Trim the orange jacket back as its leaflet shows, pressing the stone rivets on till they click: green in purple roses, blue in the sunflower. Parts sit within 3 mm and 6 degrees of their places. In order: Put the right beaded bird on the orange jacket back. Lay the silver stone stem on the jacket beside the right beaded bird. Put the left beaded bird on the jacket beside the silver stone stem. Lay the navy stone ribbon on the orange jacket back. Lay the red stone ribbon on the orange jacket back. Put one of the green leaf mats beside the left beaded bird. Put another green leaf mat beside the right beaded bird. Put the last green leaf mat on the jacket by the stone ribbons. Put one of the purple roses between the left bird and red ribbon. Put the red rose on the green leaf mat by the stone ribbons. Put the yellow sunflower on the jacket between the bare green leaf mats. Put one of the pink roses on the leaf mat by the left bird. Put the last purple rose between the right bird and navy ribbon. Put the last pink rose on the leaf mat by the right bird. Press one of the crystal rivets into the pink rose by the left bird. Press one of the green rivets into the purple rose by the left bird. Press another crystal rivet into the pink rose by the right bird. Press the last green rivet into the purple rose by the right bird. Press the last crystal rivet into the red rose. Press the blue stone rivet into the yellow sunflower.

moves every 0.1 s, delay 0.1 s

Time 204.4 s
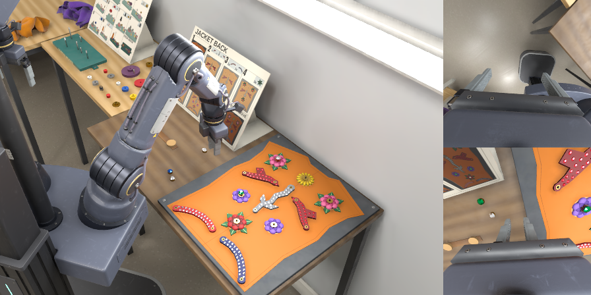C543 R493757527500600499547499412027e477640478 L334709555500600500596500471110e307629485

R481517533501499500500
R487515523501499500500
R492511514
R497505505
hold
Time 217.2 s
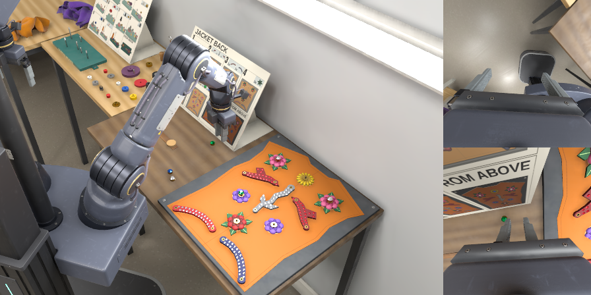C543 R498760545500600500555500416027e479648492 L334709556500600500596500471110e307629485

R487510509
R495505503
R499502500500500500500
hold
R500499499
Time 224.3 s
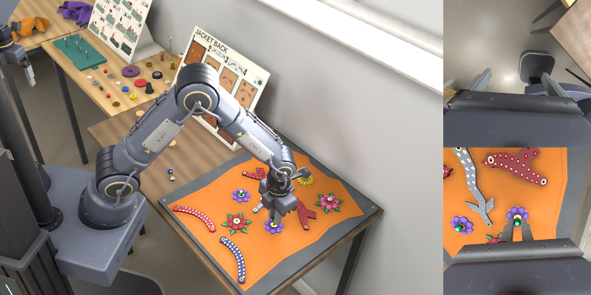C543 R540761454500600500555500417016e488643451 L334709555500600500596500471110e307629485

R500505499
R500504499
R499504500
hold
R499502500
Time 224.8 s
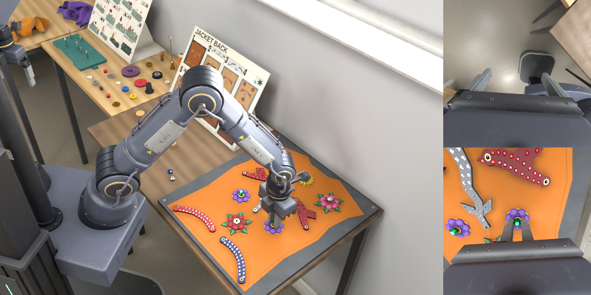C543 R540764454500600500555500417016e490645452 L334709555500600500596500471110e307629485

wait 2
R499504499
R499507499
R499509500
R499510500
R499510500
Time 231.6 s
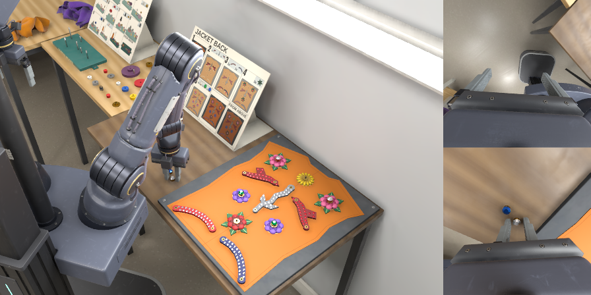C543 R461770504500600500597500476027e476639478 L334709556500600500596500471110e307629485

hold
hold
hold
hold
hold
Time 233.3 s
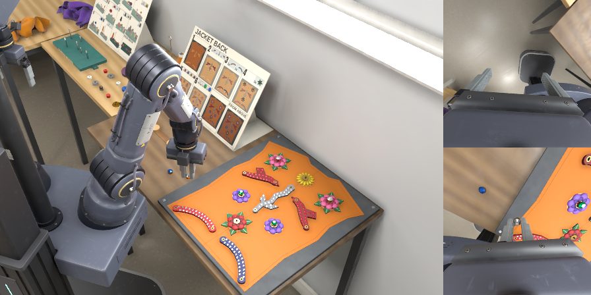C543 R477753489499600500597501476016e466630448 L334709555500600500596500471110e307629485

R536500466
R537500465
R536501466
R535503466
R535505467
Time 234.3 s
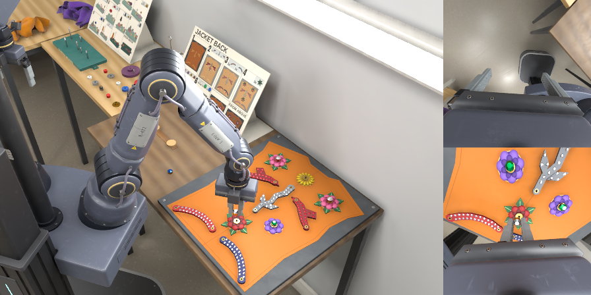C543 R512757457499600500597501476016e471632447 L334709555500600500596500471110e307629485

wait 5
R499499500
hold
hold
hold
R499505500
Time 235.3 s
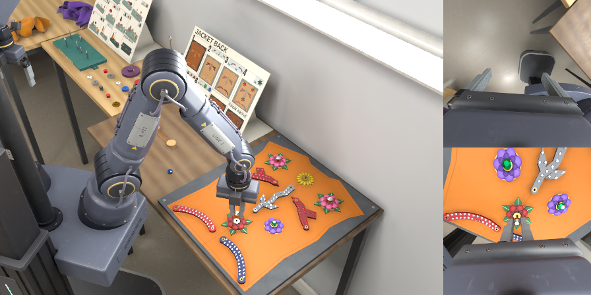C543 R512757457500600500597500476016e471632447 L334709555500600500596500471110e307629485

R499509500
R499510499
R500509499
R500507499
R500506500
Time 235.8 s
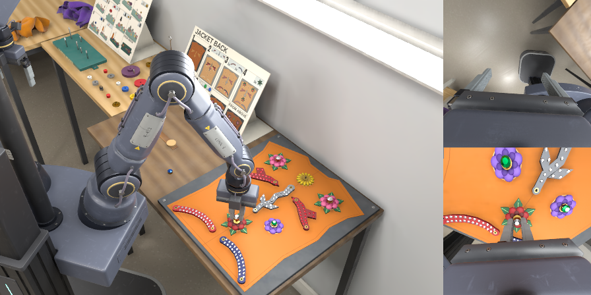C543 R512762457500600500597500476016e476634449 L334709555500600500596500471110e307629485

R499505500
R499504500
hold
R500502500
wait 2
R500504500
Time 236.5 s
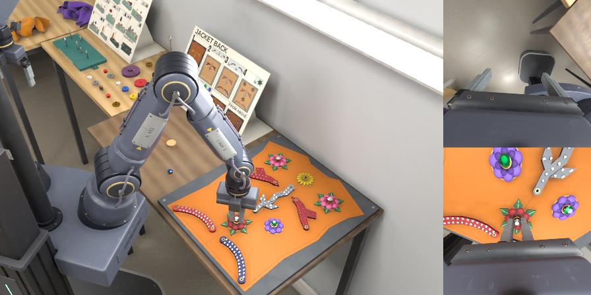C543 R512763457500600500597500476016e477635450 L334709555500600500596500471110e307629485

R500506500
R500508500
R500509500
hold
hold
hold
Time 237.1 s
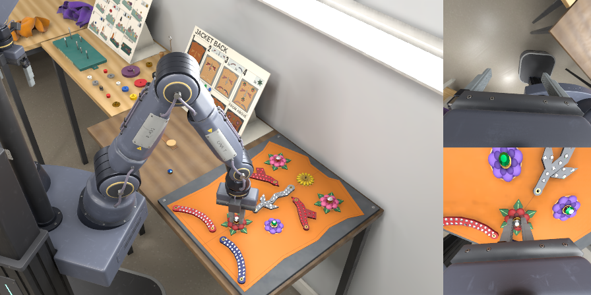C543 R512764457500600500597500476016e478636450 L334709555500600500596500471110e307629485

R500503500
R500500500
R500498500
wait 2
R500497500500500500511
hold
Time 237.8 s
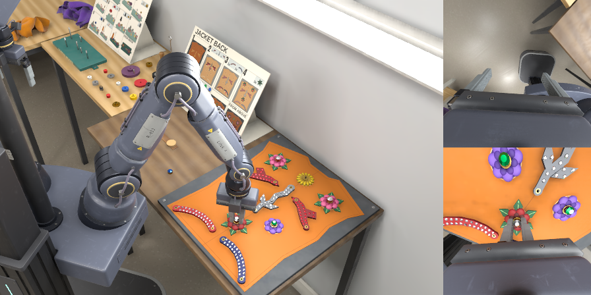C543 R512764457500600500597500476016e478636450 L334709555500600500596500471110e307629485

hold
hold
R499500499
hold
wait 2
R499495500
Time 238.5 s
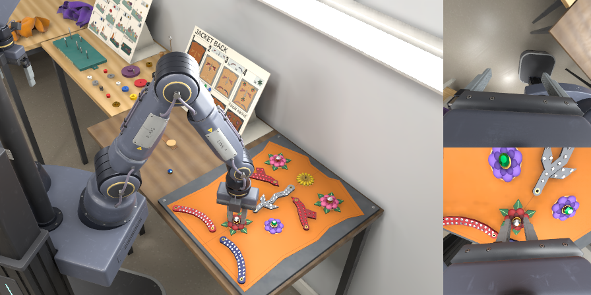C543 R512764457500600500597500476027e477635450 L334709555500600500596500471110e307629485

R498490500
R496484502500501500500
R492481507500503500500
R482482518500506500500
R473484528500509500500
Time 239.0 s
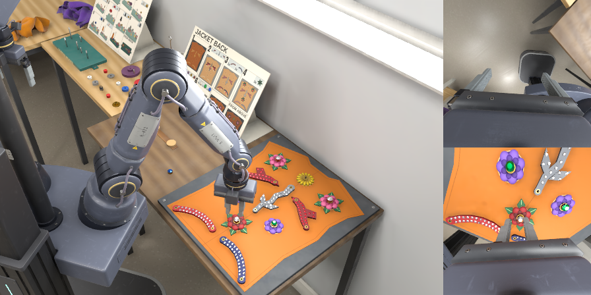C543 R508756461500600500596500471027e469631447 L334709555500600500596500471110e307629485

R466490534500511500500
R464496537500513500500
R463500538500513500500
R463500538501513500500
R462500539501514500500
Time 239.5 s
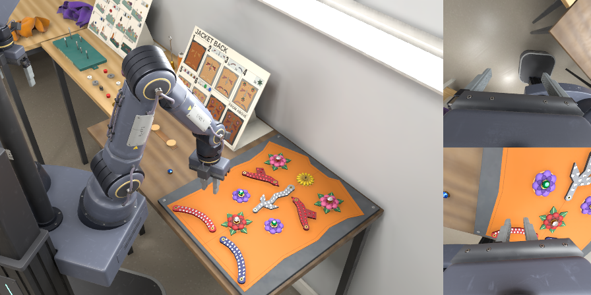C543 R489753481501600500587499450027e464629446 L334709555500600500596500471110e307629485

R462501539500514501500
R462505538500513501500
R462509538501513501500
R463514538501513501500
R465518537501513500500e515513549
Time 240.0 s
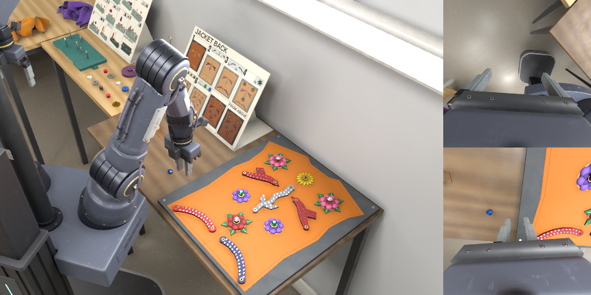C543 R468757502500600499572499431027e471632461 L334709555500600500596500471110e307629485

R470519530501511500500
R479516520501508501500
R489510511
R495505504500502500500
hold
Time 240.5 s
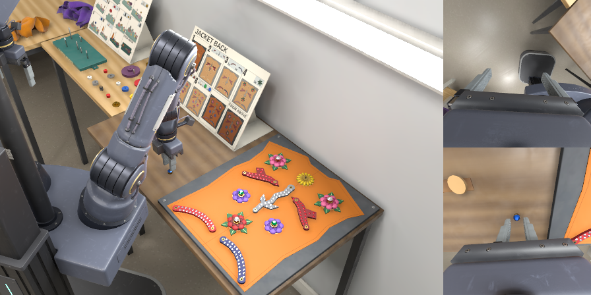C543 R458764513500600500563500423027e473637477 L334709556500600500596500471110e307629485

hold
hold
R500500499
R500501499
R501504499
R501507499
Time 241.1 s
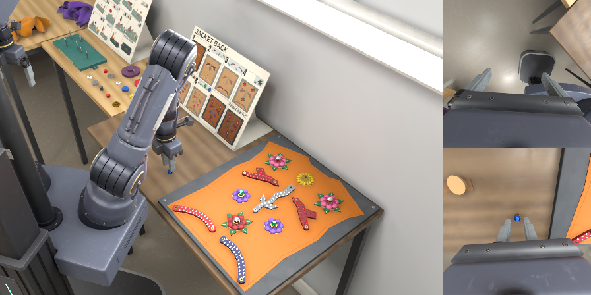C543 R458765513500600500563500422027e473637478 L334709555500600500596500471110e307629485

R500510499
R500511499
R500508499
R500504500
R500502499
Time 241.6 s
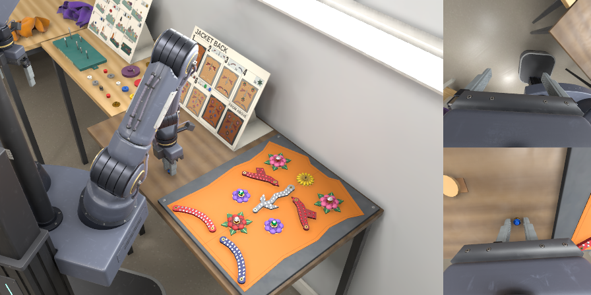C543 R458770513500600500563500422027e473640484 L334709556500600500596500471110e307629485

hold
hold
R500499499501500500473
hold
hold
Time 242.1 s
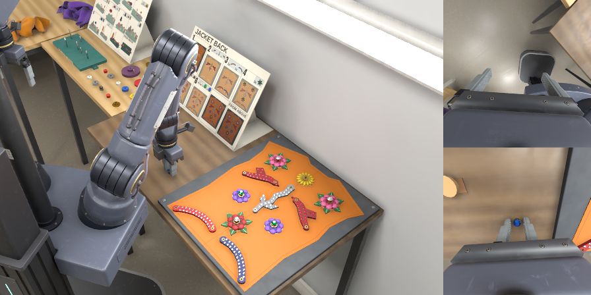C543 R458770513500600500563500422027e473640484 L334709555500600500596500471110e307629485

hold
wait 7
R500500499
hold
hold
R500492499
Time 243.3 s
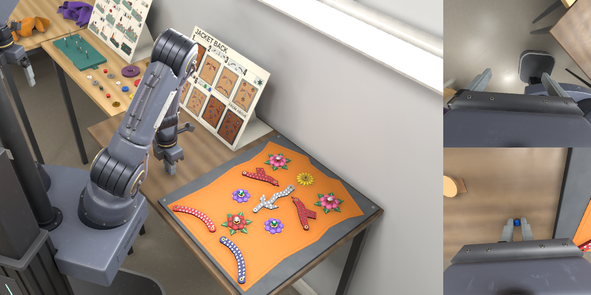C543 R458770513500600500563500422016e473640484 L334709555500600500596500471110e307629485

R501484499
R505475498
R511470498
R524470497
R537476496
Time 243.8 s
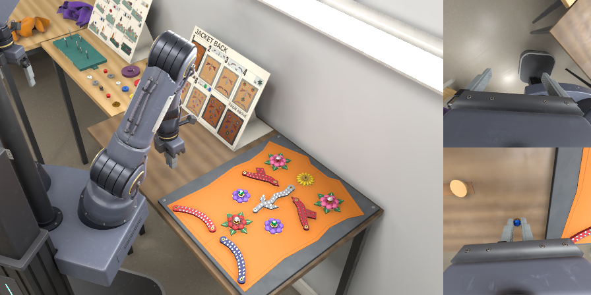C543 R462759512500600501563500422016e473634468 L334709555500600500596500471110e307629485

R547485494
R550494494
R553498494
R552500494
R552500493
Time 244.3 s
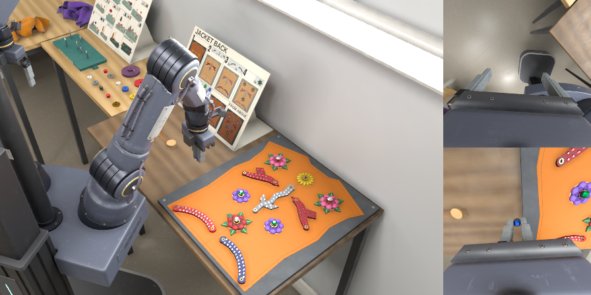C543 R486753510500600501563501422016e475634461 L334709555500600500596500471110e307629485

R553500493
R552499493
R552499494
R552499494e520515501
R553500494
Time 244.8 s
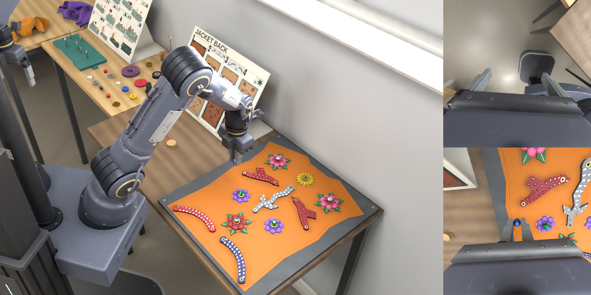C543 R515753507500600500563501422016e483639462 L334709555500600500596500471110e307629485

R553500493
R552500493
R552501494
R552503494
R551505494
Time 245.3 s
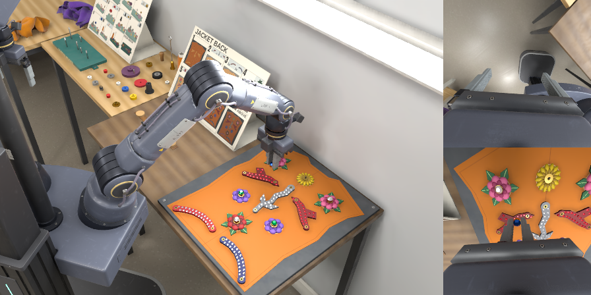C543 R547754504500600500563501422016e497653464 L334709555500600500596500471110e307629485

R548507494
R539507495
R528506496
R516503498
R505501499
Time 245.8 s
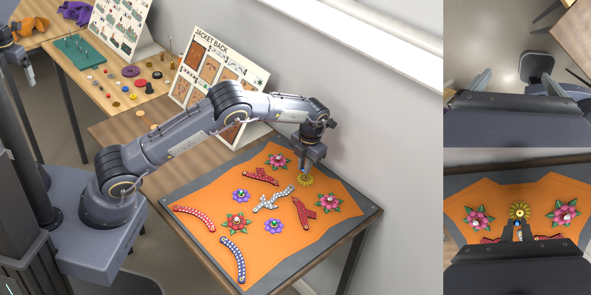C543 R568758501500600500563501422016e506666467 L335709555500600500596500471110e307629485

hold
hold
hold
R500499500
hold
R499501500
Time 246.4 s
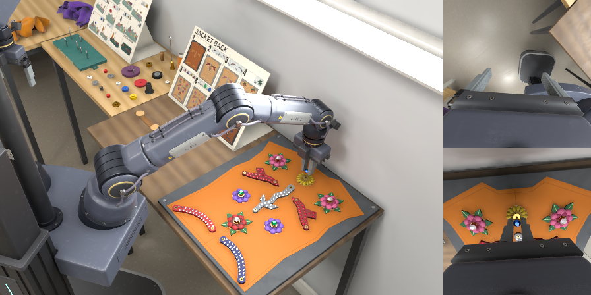C543 R570758501500600500563500422016e507667467 L335709555500600500596500471110e307629485

R499506499
R499509499
R499509499
R499507499
R499506499
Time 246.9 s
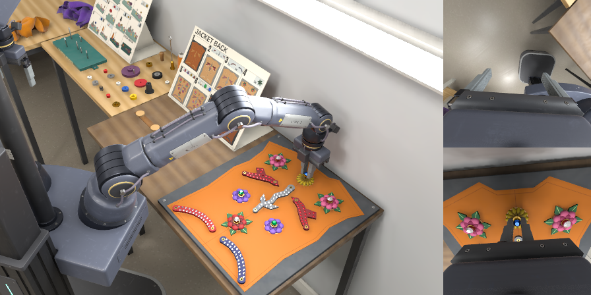C543 R570763501500600500563500422016e508669468 L335709555500600500596500471110e307629485

R499505500
R499504500
R500503499
R500502499
hold
hold
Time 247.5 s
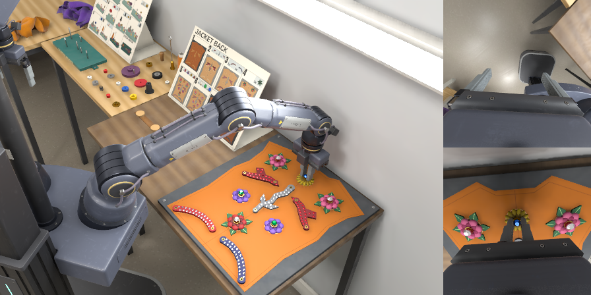C543 R570764502500600500563500422016e508670468 L334709555500600500596500471110e307629485

R500506499
R500509499
R500512499
R500513499
R500513499499500501500
hold
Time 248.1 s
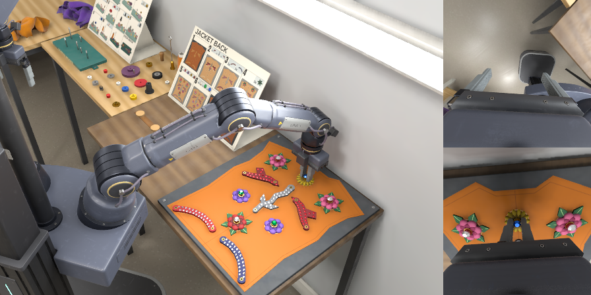C543 R570766502500600501563500422016e508671468 L334709555500600500596500471110e307629485

hold
R500505499
R500501499
R500498499
R500497499
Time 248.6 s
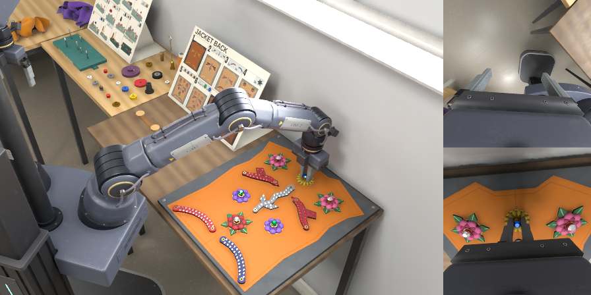C543 R570766502500600500563500422016e508671469 L334709555500600500596500471110e307629485

hold
hold
R500497499500500500511
hold
hold
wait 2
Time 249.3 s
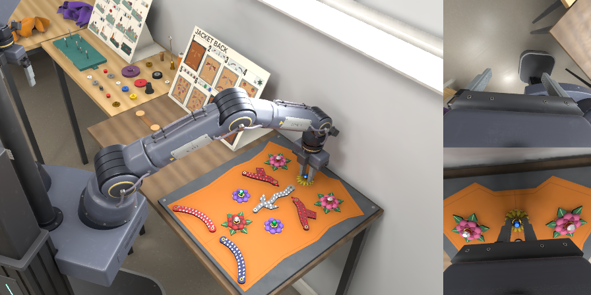C543 R570765501500600500563500422027e508671469 L335709555500600500596500471110e307629485

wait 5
R498498499
hold
hold
R499499500
hold
R499498500
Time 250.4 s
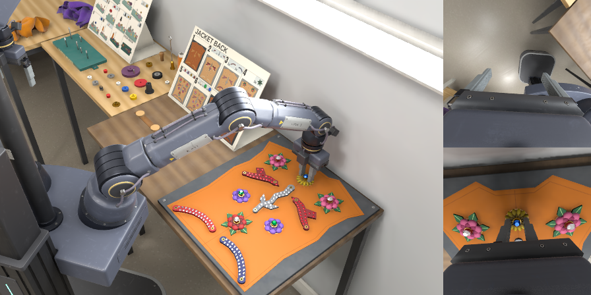C543 R570765502499600500563500422027e508671469 L335709555500600500596500471110e307629485

R499495499
R498491499
R495486499
R490480498
R482475496
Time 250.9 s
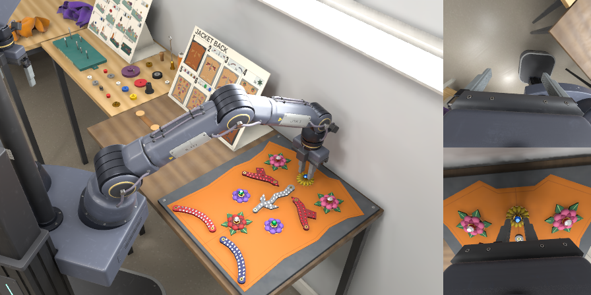C543 R568760501500600500563500422027e507668468 L335709555500600500596500471110e307629485

R475471495500500500540
R469468494500500500540
R466468492500500500540
R464470492500500500538e474469482
R464471493
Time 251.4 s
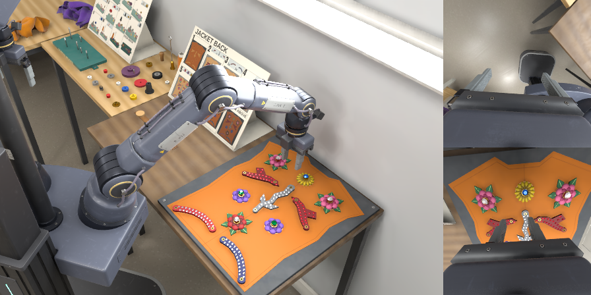C543 R551743498501600500563500422061e493648460 L334709555500600500596500471110e307629485

R467473493
R471477494
R479484495
R486489496
R493494498
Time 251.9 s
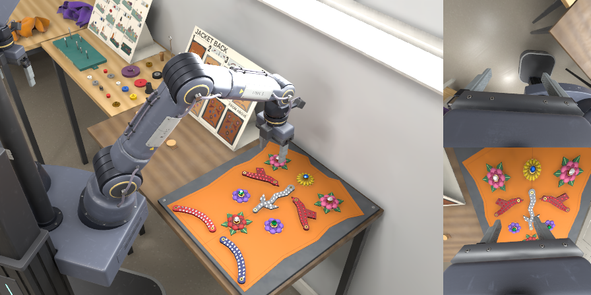C543 R538733495500600500563500422070e482638454 L334709555500600500596500471110e307629485

hold
hold
hold
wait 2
R500499498
hold
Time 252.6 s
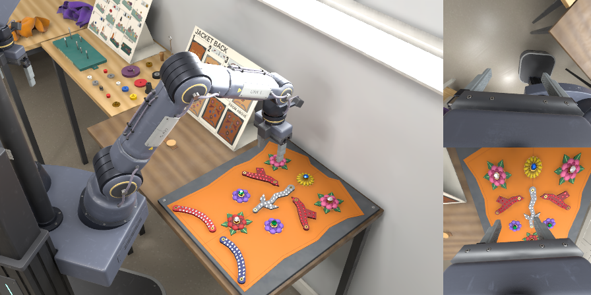C543 R538732495500600500563500422070e481638454 L334709555500600500596500471110e307629485

hold
hold
hold
hold
hold
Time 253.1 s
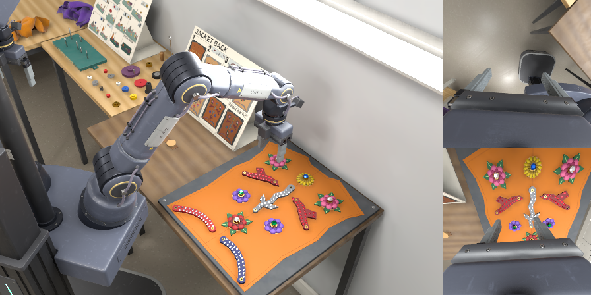C543 R538732495500600500563500422070e481638454 L334709555500600500596500471110e307629485

hold
hold
hold
hold
hold
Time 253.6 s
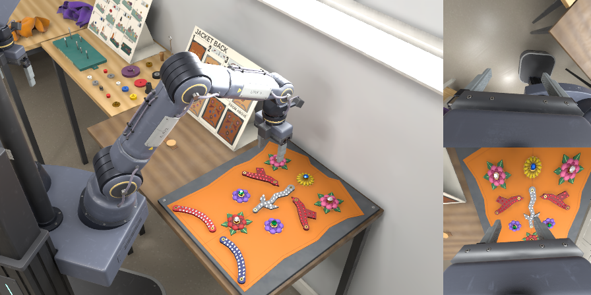C543 R538732495500600500563500422070e481638454 L334709555500600500596500471110e307629485

done
